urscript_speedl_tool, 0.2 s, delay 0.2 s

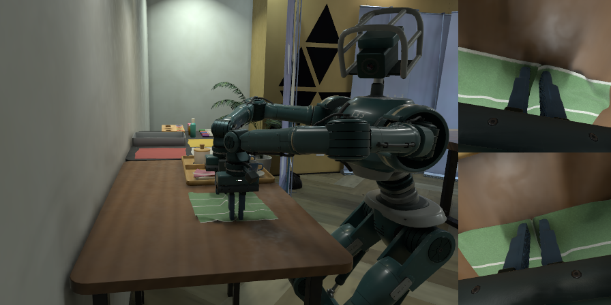R -18 372 1134, -1 100 1, 98 1 17, 14. L 28 372 918, 0 100 0, -98 0 -18, 14. Base. Camera 1185, 0 21 98, 100 -2 0

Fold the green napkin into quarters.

speedl(in_tool([0.002, 0.004, 0.000, 0.00, 0.00, 0.00]), a=5) # right
rq_move(239) # right
speedl(in_tool([0.004, 0.000, 0.000, 0.01, -0.02, 0.00]), a=5) # left
rq_move(239) # left
set_base([0.000, 0.000, 0.00])
